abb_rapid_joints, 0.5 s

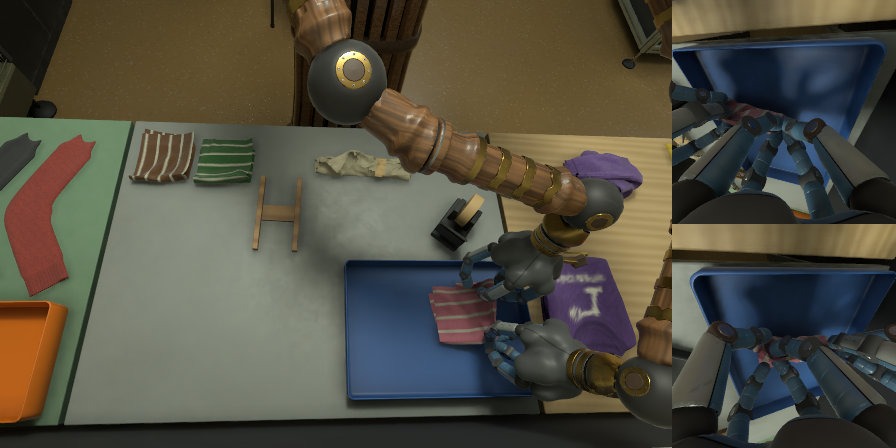R joints -19 66 -86 57 46 -87 123, 685 261 66, 33 -19 -93, 66 -65 37, 18, tips 0 -38 179, 0 -15 170, -12 0 171, -44 0 179. L joints 31 74 -99 52 99 -83 -118, 781 260 75, -26 -20 -95, 69 65 -32, 1, tips 0 7 179, 11 0 179, -2 -13 180, -9 -2 181. Torso joints 423. Base. Camera 824 -112 800, -37 7 -93, 1 100 7
T_ROB_R: MoveAbsJ [-18.6,65.8,-86.2,56.6,45.9,-86.7,122.7], vmax, fine, tool0;
T_ROB_R: g_MoveTo 18.0;
T_ROB_R: Set_thumb [0.0,-37.6,178.6];
T_ROB_R: Set_index [-0.2,-14.5,170.4];
T_ROB_R: Set_middle [-12.4,-0.1,171.3];
T_ROB_R: Set_ring [-44.5,-0.4,179.0];
T_ROB_L: MoveAbsJ [31.3,74.0,-98.8,51.6,98.9,-82.9,-117.9], vmax, fine, tool0;
T_ROB_L: g_MoveTo 0.5;
T_ROB_L: Set_thumb [0.0,6.7,179.0];
T_ROB_L: Set_index [11.3,-0.4,179.3];
T_ROB_L: Set_middle [-1.8,-13.4,179.8];
T_ROB_L: Set_ring [-9.4,-2.3,180.6];
Set_torso [423.1];
Set_base [0.0,0.0,0.0];

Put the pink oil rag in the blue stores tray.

T_ROB_R: MoveAbsJ [-21.3,65.3,-84.9,52.5,45.6,-83.8,122.2], vmax, fine, tool0;
T_ROB_R: g_MoveTo 3.2;
T_ROB_R: Set_thumb [0.0,-37.5,178.6];
T_ROB_R: Set_index [-21.4,-0.4,154.0];
T_ROB_R: Set_middle [0.0,-22.5,153.1];
T_ROB_R: Set_ring [-44.3,-0.4,179.0];
T_ROB_L: MoveAbsJ [30.7,73.3,-99.3,48.9,97.4,-82.9,-119.4], vmax, fine, tool0;
T_ROB_L: g_MoveTo 0.0;
T_ROB_L: Set_thumb [0.0,-18.3,161.2];
T_ROB_L: Set_index [-25.5,-0.3,152.2];
T_ROB_L: Set_middle [-0.2,23.6,152.3];
T_ROB_L: Set_ring [28.4,0.1,150.2];
Set_base [-0.1,-0.2,0.0];
